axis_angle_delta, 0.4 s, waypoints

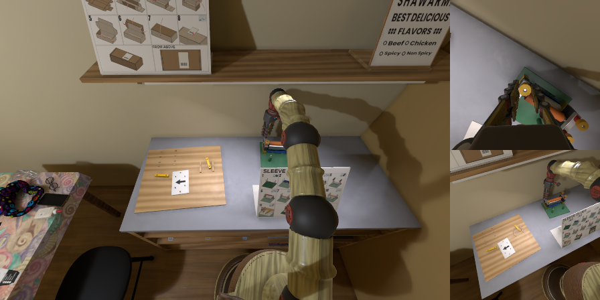R 847 110 141, 1 0 -100, 71 -71 0, 27. Base. Camera 56 210 932, 60 14 -79, 22 -98 0

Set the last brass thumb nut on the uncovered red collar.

position: -0.2 0.0 -0.3; rotation: 0.01 0.01 -1.00 51.2; gripper: 0.0
base: 0.0 0.0 0.0
